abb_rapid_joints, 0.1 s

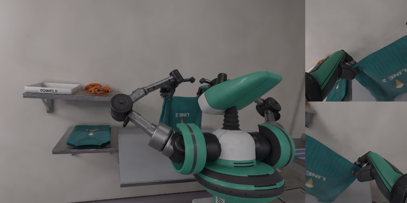R joints 136 40 -74 114 73 -96 73, 494 -64 1186, 35 5 -94, 94 -2 35, 3, tips 15 41 123, 22 59 126, 4 60 125, -13 54 123, -27 55 109. L joints 145 58 -83 120 79 -85 66, 492 149 1187, 36 -8 -93, -93 -3 -36, 0, tips 19 -43 123, 16 -60 126, 4 -55 125, -13 -50 122, -27 -52 109. Torso joints 155. Base. Camera -484 488 1354, 95 -23 -19, -22 -97 9
T_ROB_R: MoveAbsJ [136.1,39.7,-73.7,113.8,72.7,-95.5,73.2], vmax, fine, tool0;
T_ROB_R: g_MoveTo 3.1;
T_ROB_R: Set_thumb [15.2,41.2,123.1];
T_ROB_R: Set_index [22.0,59.1,126.0];
T_ROB_R: Set_middle [3.7,59.6,125.5];
T_ROB_R: Set_ring [-12.7,54.3,122.8];
T_ROB_R: Set_little [-27.2,54.6,109.2];
T_ROB_L: MoveAbsJ [145.3,57.6,-83.2,119.6,79.5,-85.3,65.8], vmax, fine, tool0;
T_ROB_L: g_MoveTo 0.0;
T_ROB_L: Set_thumb [19.4,-43.3,122.9];
T_ROB_L: Set_index [15.6,-60.1,125.8];
T_ROB_L: Set_middle [3.5,-55.3,125.1];
T_ROB_L: Set_ring [-12.6,-50.4,121.9];
T_ROB_L: Set_little [-27.2,-51.8,109.4];
Set_torso [155.2];
Set_base [0.0,0.0,0.0];

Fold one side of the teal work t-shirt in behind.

T_ROB_R: MoveAbsJ [134.7,39.5,-74.1,116.0,72.3,-95.7,75.7], vmax, fine, tool0;
T_ROB_R: g_MoveTo 0.0;
T_ROB_R: Set_thumb [19.2,69.9,108.6];
T_ROB_R: Set_index [20.0,39.7,117.9];
T_ROB_R: Set_middle [4.6,49.5,121.6];
T_ROB_R: Set_ring [-12.9,53.1,121.2];
T_ROB_R: Set_little [-27.0,54.6,109.2];
T_ROB_L: MoveAbsJ [143.8,60.3,-83.4,122.7,79.1,-84.7,66.2], vmax, fine, tool0;
T_ROB_L: Set_thumb [19.3,-71.3,107.9];
T_ROB_L: Set_index [19.3,-38.4,117.1];
T_ROB_L: Set_middle [4.5,-46.3,120.8];
Set_base [0.0,-0.1,0.0];
